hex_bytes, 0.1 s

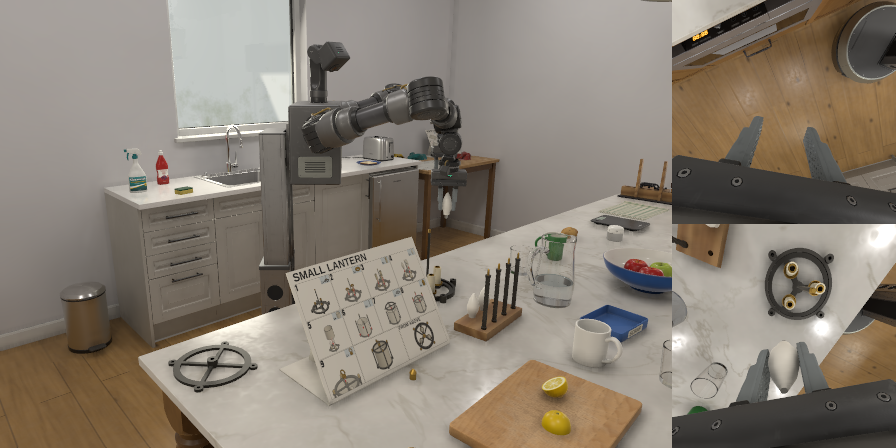R 364 405 1646, 0 100 0, -99 0 15, 31. L 483 411 2309, 0 100 0, -99 0 -11, 50. Base. Camera 683, 0 27 96, 100 0 0

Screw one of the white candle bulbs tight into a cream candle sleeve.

800800800800800800CE88008008008008008008C47FF8007C9
